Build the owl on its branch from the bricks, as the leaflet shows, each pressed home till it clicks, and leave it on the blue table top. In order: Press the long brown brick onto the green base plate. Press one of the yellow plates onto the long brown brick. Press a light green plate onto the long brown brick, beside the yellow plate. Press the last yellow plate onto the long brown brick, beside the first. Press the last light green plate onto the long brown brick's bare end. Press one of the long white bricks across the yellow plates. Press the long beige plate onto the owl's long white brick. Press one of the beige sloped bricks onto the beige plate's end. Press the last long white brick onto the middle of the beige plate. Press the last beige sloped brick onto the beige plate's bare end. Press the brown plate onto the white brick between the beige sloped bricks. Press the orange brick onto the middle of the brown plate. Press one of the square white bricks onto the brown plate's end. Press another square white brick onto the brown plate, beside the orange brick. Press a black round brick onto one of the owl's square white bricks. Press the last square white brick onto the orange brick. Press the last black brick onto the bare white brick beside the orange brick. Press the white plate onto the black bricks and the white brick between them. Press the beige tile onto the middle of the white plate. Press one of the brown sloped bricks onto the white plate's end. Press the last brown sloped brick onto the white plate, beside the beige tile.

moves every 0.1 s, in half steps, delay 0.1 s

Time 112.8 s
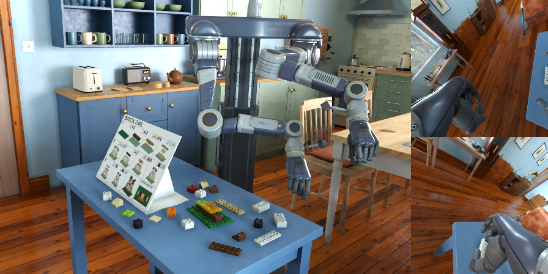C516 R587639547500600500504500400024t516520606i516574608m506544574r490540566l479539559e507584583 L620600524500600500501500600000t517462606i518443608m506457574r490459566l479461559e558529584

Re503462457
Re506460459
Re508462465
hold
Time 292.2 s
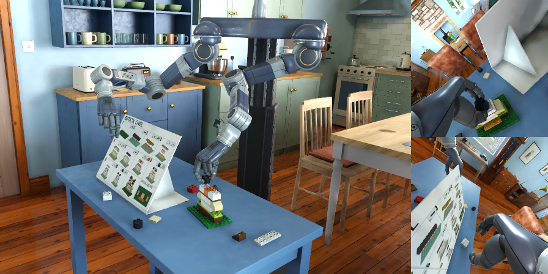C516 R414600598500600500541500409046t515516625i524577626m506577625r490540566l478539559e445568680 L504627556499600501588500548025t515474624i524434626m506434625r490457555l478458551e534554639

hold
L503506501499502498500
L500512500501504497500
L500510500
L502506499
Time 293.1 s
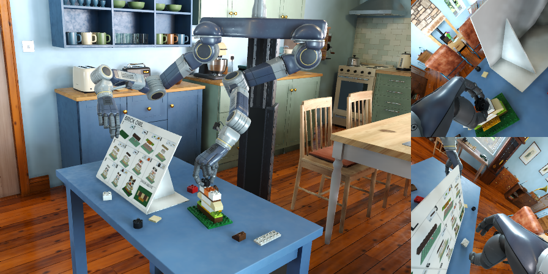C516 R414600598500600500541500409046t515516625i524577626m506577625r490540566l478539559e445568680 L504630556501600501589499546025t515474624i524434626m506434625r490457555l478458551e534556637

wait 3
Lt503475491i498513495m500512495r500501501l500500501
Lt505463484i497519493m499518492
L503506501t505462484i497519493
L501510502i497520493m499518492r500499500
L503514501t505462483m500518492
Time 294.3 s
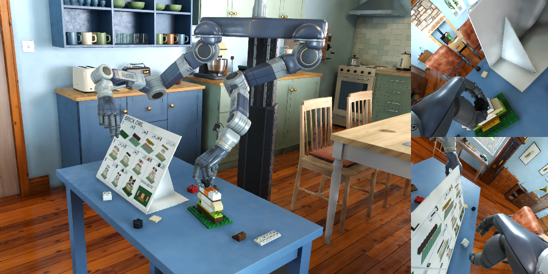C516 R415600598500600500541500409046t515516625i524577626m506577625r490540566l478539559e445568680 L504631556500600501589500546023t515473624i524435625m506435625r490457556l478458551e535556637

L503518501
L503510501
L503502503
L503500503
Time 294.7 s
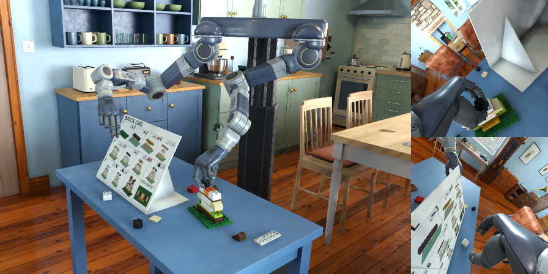C516 R415600598500600500541500409046t515516625i524577626m506577625r490540566l478539559e445568680 L504631556500600501589499547023t515473624i524435625m506435625r490457556l478458551e534556636

hold
hold
hold
R486486508 Lt503471489i498515495m500514494
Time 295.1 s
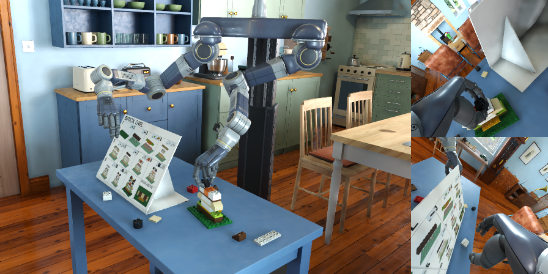C516 R414600598500600500541500409046t515516625i524577626m506577625r490540566l478539559e445568680 L504631556501600501589499546023t515473624i524435625m506435625r490457556l478458551e534556637

R465474514 Lt501490498i499505499m500505499
R440468522 L503500501t500501500i500499500m500499500
R424468530502500499500 Lt500502500i500498500m500498500
R413468535e461440479 L503500501t500503500i500497500m500497500
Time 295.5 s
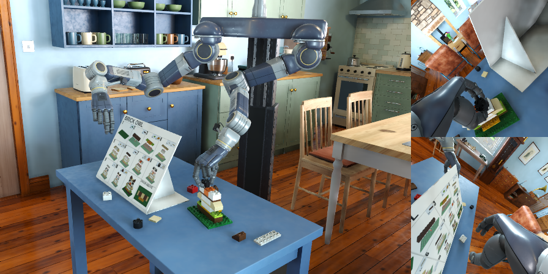C516 R406596601500600500541500409046t515516625i524577626m506577625r490540566l478539559e441564679 L504630556501600501589499546026t515475624i525434625m506434625r490457556l478458551e534556637

R409470536e462434474 L503496501t500503500i500496500m500496500
R418476532e468442468 L504480500t500509500i499490500m500490500r500502503l501502504
R431484527e474448461 L510464498t500507500m500492500r500501503l500501503
R452490519e482460466 L532462489498500501500r500502506l501502505
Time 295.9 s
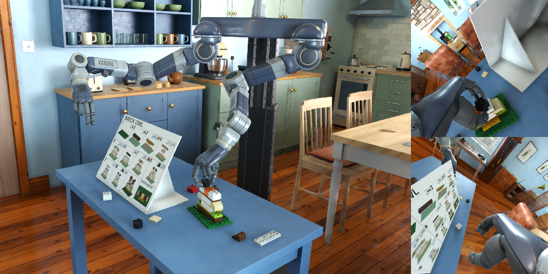C516 R387590608501600501541500409046t515516625i524577626m506577625r490540566l478539559e434551674 L505629556501600501589499546037t515480624i524428625m506428625r490457557l478459552e534555637

R473496513e486472475 L561468480r500501504
L580476473r500500503l500500502
R501498502 L585480471r500500502l500500502e499506464
R503498501500500500500 L586484468r500500502e500506457
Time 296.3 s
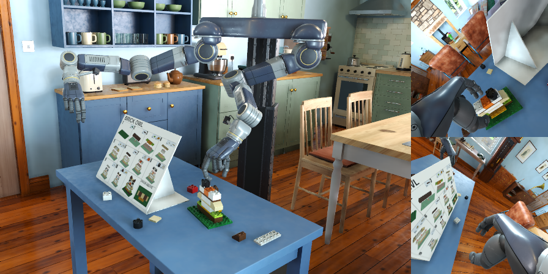C516 R379589611501600501541500409046t515516625i524577626m506577625r490540566l478539559e431545669 L515622552501600500589499546047t515484624i524423625m506423625r490459563l478461556e534555635

L583486470r500500502l501501502e503510454
L574490475500500500500r500500502l501500502e506512455
L563494479r500501501e506512461
L545498484r500501501e506510472
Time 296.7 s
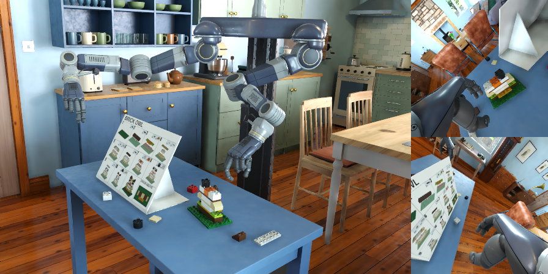C516 R379589611501600501541500409046t515516625i524577626m506577625r490540566l478539559e431544668 L533619545500600500589500546047t515484624i524423625m506423625r490459565l479461559e534557625

L529502491e504506483
L514502499
hold
hold
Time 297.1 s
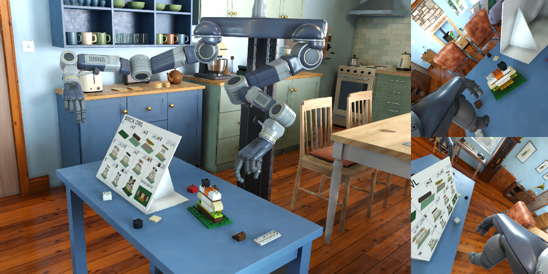C516 R379589611501600501541500409046t515516625i524577626m506577625r490540566l478539559e431544669 L539619543500600500589500546047t515484624i524423625m506423625r490460566l479461560e535558621

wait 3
R505496502
hold
hold
R504498500
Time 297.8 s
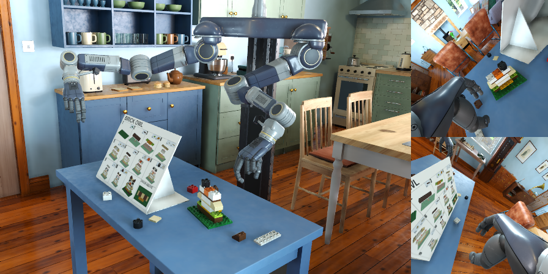C516 R379589611501600501541500409046t515516625i524577626m506577625r490540566l478539559e431544669 L540619543501600500589499546047t515484624i524423625m506423625r490460566l479461560e535558621

hold
B500500501
B501499508
B503497520
L502500499 B505495535
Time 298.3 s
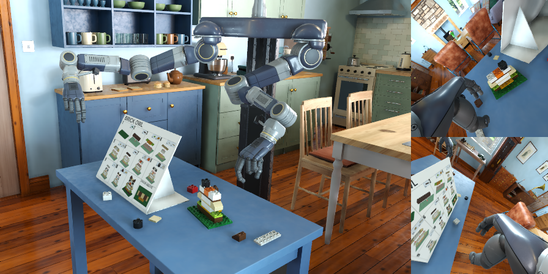C516 R380588608501600501542500409046t515516625i524577626m506577625r490540566l478539559e431545668 L541619543501600500588499548047t515484624i524423625m506423625r490460566l479461560e536558620

B507494548
B509493558
B510492565
B510491570
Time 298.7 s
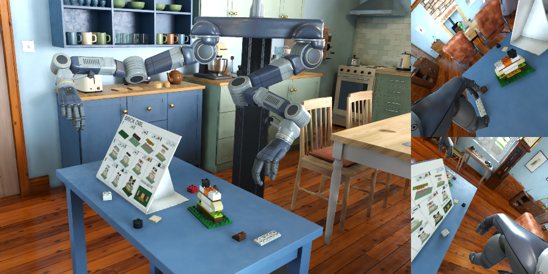C516 R387589578501600501556500417046t515516625i524577626m506577625r490540566l478539559e429544648 L556619538501600500579499561047t515484624i524423625m506423625r490460566l479461560e539558615

B510490572
L502498504498500500500 B510491571
B510492566
B509493558
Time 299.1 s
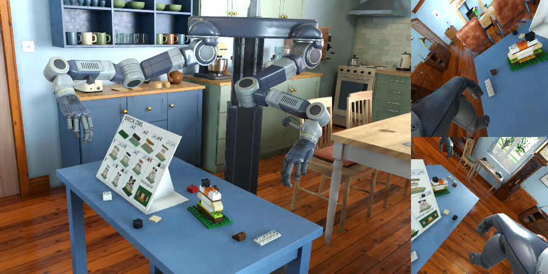C516 R404589540501600501572500431046t515516625i524577626m506577625r490540566l478539559e430544617 L578619538501600500564500577047t515484624i524423625m506423625r490460566l479461560e544558609

B507494547
B505495535
B503497521
hold
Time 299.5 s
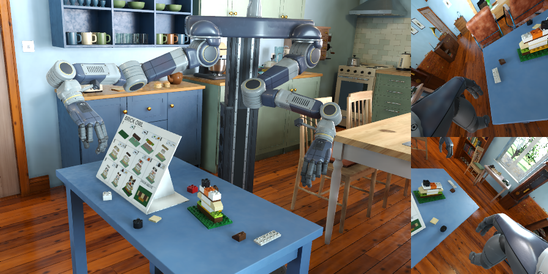C516 R419589518500600501581501441046t515516625i524577626m506577625r490540566l478539559e435545596 L592619539501600500554500584047t515484624i524423625m506423625r490460566l479461560e549558605

hold
hold
hold
hold
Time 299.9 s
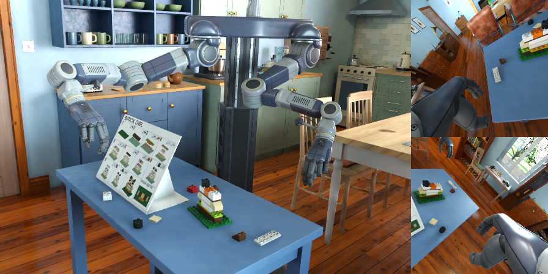C516 R419588518500600501581500442046t515516625i524577626m506577625r490540566l478539559e435545595 L592619540501600500553500585047t515484624i524423625m506423625r490460566l479461560e549558605

R502500502 L502502500
R501508504e501508496 L502510502e500510500
R501522504e501524496 L501524504e500526500
R501536504e501538496 L501538504e500538500
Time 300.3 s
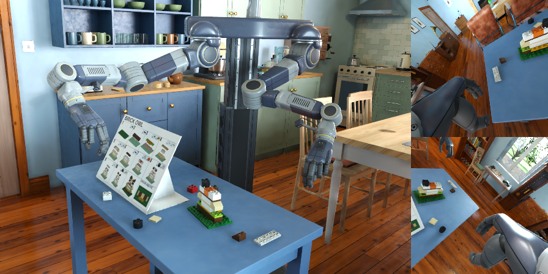C516 R419590518500600501581500442046t515516625i524577626m506577625r490540566l478539559e435545595 L592621540501600500553500585047t515484624i524423625m506423625r490460566l479461560e549559605

R502546502e503544496 L502548502e502544500
R504550503e503544494 L500550500e502546500
R504546503e503542496 L502546502e502544500
R502538502e501538496 L502538502e500540500
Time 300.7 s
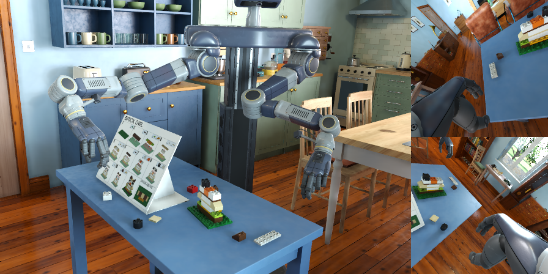C516 R419601518500600501581500442046t515516625i524577626m506577625r490540566l478539559e435555595 L592632540501600500553500585047t515484624i524423625m506423625r490460566l479461560e550569605

R501536504e501538496 L502536502e500540500
R503536505e501538496 L500538502e500540500
R504536503e503538496 L500538502e500540500
R502536502e501538494 L502536502e500538498
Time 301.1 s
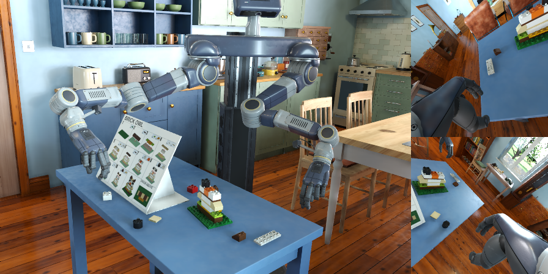C516 R419610518500600501581500442046t515516625i524577626m506577625r490540566l478539559e435564595 L592641540501600500553500585047t515484624i524423625m506423625r490460566l479461560e550578606

R502530502e501534496 L502530502e498536498
R502514502e499522496 L502516502e498524498
hold
hold
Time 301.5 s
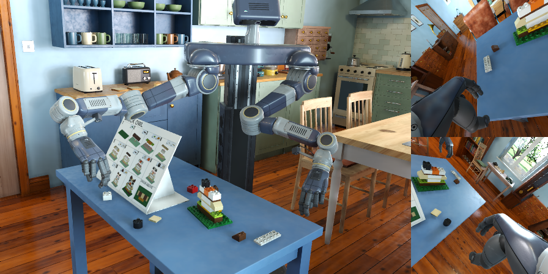C516 R419615518500600501581500442046t515516625i524577626m506577625r490540566l478539559e435571595 L592646540501600500553500585047t515484624i524423625m506423625r490460566l479461560e549585605

hold
hold
hold
E490499
E465499
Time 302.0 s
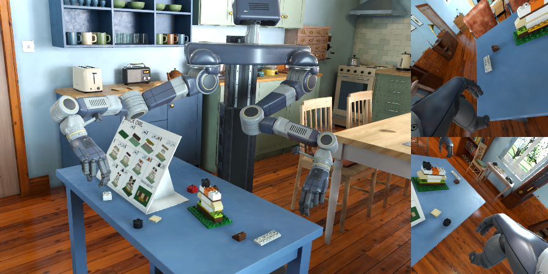C516 R419615518500600501581500442046t515516625i524577626m506577625r490540566l478539559e435571594 L592646540501600500553500585047t515484624i524423625m506423625r490460566l479461560e549585605

E431498
E402498
E386497
E390497
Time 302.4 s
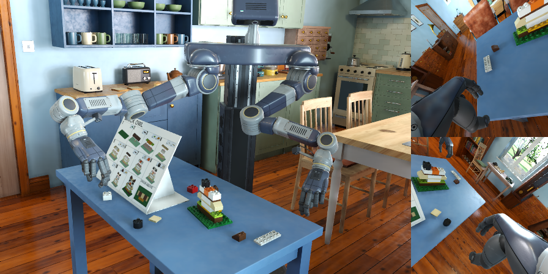C516 R419615518500600501581500442046t515516625i524577626m506577625r490540566l478539559e435571594 L592646540501600500553500585047t515484624i524423625m506423625r490460566l479461560e549585605

E412498
E446499
hold
hold
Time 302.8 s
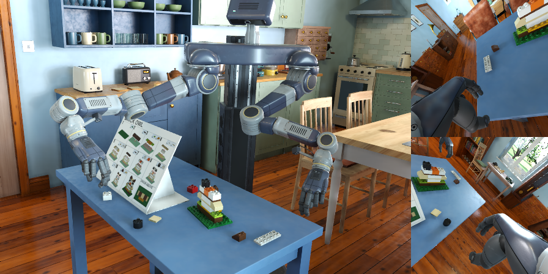C516 R419615518500600501581500442046t515516625i524577626m506577625r490540566l478539559e435571594 L592646540501600500553500585047t515484624i524423625m506423625r490460566l479461560e549585605

hold
hold
hold
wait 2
Re495486503
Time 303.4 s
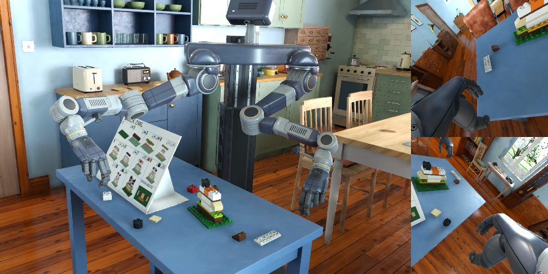C516 R419615518500600501581500442046t515516625i524577626m506577625r490540566l478539559e435571594 L592646540501600500553500585047t515484624i524423625m506423625r490460566l479461560e549585605

Re490474506
Re489470504
Re490468506
Re491468505
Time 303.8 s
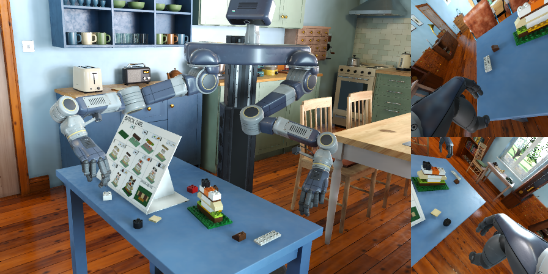C516 R419615518500600501581500442046t515516625i524577626m506577625r490540566l478539559e433567596 L592646540501600500553500585047t515484624i524423625m506423625r490460566l479461560e549585605

Re494468501
Re495468496
Re497468495
Re499468498
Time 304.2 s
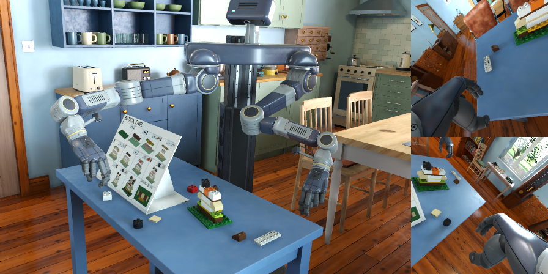C516 R419615518500600501581500442046t515516625i524577626m506577625r490540566l478539559e431560597 L592646540501600500553500585047t515484624i524423625m506423625r490460566l479461560e549585605

Re499468491
Re502470492
Re503470489
Re506470487 Le498500501
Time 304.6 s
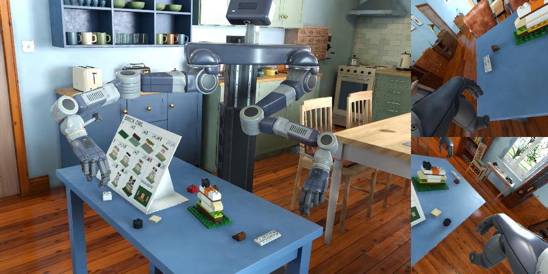C516 R419615518500600501581500442046t515516625i524577626m506577625r490540566l478539559e431552597 L592646540501600500553500585047t515484624i524423625m506423625r490460566l479461560e549585605

Re508470486
Re508476486
hold
hold
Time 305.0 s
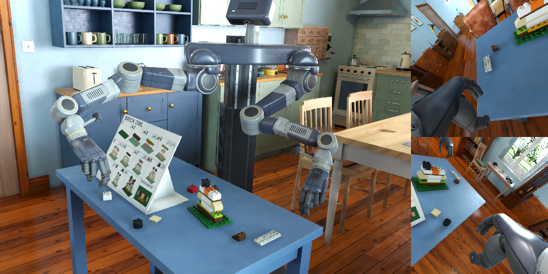C516 R419615518500600501581500442046t515516625i524577626m506577625r490540566l478539559e432545595 L592646540501600500553500585047t515484624i524423625m506423625r490460566l479461560e549585605

hold
R500502523500492500500
R498508543500484500500e488520523
R495518563500476500500e483534538
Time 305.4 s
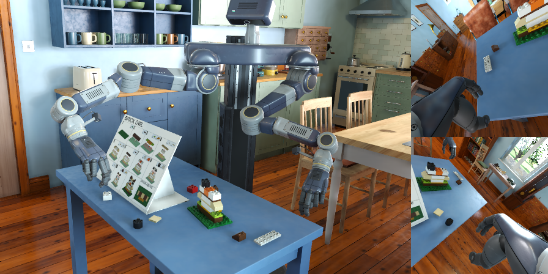C516 R419616521500600501583501445046t515516625i524577626m506577625r490540566l478539559e432545595 L592646540501600500553500585047t515484624i524423625m506423625r490460566l479461560e549585605

R494528576500470500500e483538542 Le498498501
R493536583500466500500
R492540586500464500500
R491542587500464500500
